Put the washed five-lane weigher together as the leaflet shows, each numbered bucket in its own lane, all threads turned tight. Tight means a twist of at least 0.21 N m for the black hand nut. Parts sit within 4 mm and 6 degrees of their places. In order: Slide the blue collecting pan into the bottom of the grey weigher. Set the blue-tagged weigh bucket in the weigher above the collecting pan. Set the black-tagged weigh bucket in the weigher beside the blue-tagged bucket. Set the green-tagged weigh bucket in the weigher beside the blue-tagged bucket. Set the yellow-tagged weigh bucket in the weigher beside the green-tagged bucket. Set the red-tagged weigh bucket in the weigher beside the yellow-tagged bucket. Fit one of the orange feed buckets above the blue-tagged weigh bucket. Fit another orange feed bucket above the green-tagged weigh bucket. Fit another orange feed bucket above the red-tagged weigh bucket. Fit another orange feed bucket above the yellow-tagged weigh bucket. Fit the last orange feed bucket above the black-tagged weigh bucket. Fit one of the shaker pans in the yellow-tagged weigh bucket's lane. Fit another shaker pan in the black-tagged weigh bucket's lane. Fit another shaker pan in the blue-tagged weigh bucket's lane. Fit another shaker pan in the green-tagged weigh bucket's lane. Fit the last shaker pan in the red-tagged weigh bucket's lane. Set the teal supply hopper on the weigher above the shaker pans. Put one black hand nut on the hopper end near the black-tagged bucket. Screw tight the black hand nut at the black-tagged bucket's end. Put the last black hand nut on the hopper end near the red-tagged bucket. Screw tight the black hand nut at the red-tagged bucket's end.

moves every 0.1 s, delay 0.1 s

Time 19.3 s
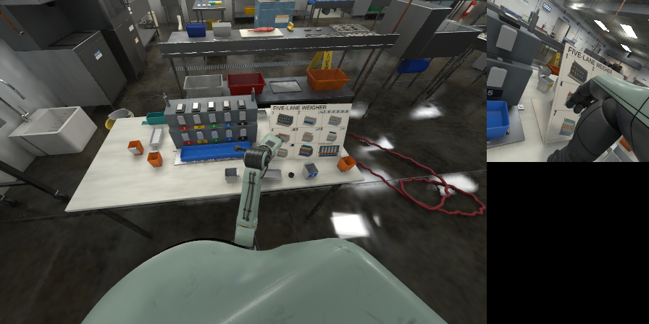C552 R537650386508593536559467574089t519502649i527610650m505611650r484611645e503660273 E462552

R562501487495520509500
R562502487496520510500
R562505486496521510500
R561507486497521510500
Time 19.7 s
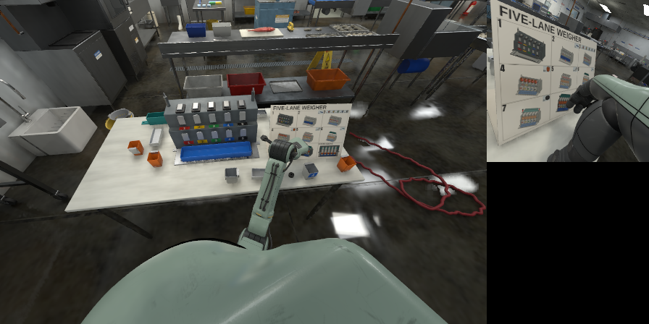C552 R564651380502596527582483554089t519502649i527610650m505611650r484611645e513656282 E462552

R556508486498520509500
R550509487499518508500
R537508490500514507500
R523505494500510505500
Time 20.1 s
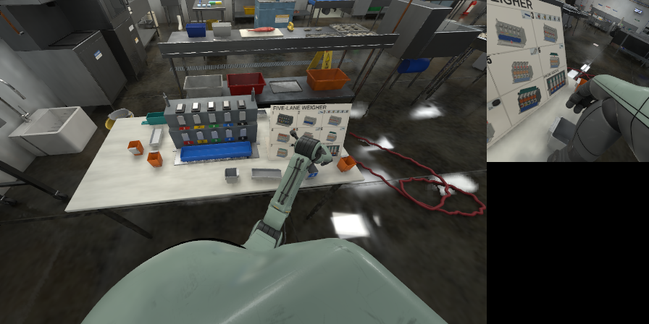C552 R586655374495597525596497529089t519502649i527610650m505611650r484611645e524651287 E462552

R511502497
hold
hold
hold
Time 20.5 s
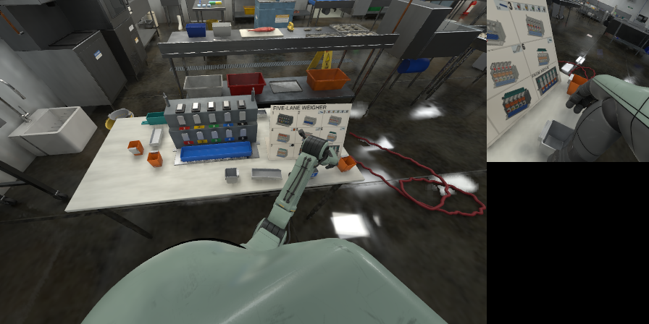C552 R591656373494597525597500523089t519502649i527610650m505611650r484611645e527650288 E462552

Ri500501500
Rt500496500i501505501m500502500r500491499
Rt501491500i502508501m501507500r500462489
Rt501487499i503508500m502512500r502441461
Rt501489498i503509498m503513499r503451441
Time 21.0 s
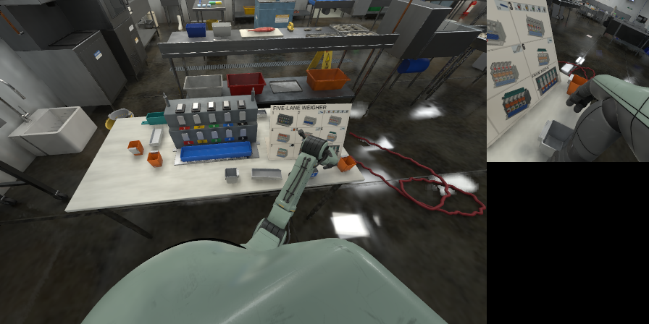C552 R591656373494597525597500523102t519496649i529617651m506615650r484585640e527650288 E462552

Ri502507498
Rm501504500
Rr500499492
Rr500501495
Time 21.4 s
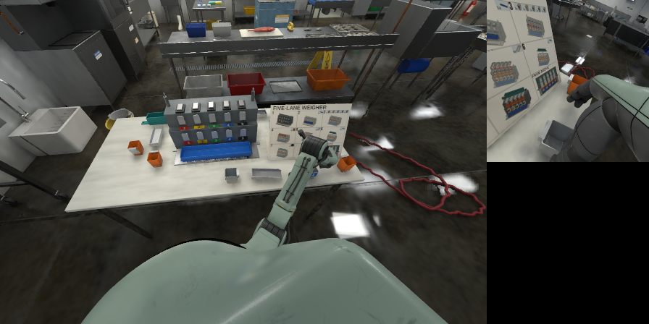C552 R591656373494597525597500523115t520487647i531625649m508626650r487548585e527650288 E462552

Rr500501496
hold
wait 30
R500502500t500503501i500497501m500496500
R500504500t499507501i500495501m500498500
